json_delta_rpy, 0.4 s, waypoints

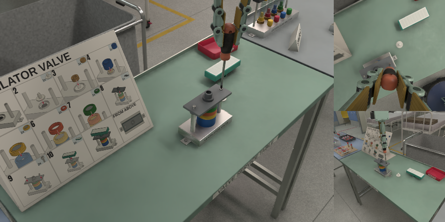R 837 379 287, 0 0 -100, -57 -82 0, 31. Camera 379 1066 736, 53 -54 -66, -71 -70 0

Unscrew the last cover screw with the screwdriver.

{"arm": {"position": {"x": -1.0, "y": -1.0, "z": -3.0}, "rotation": {"roll": 0.0, "pitch": 0.1, "yaw": 39.7}, "grip": 0.00}}
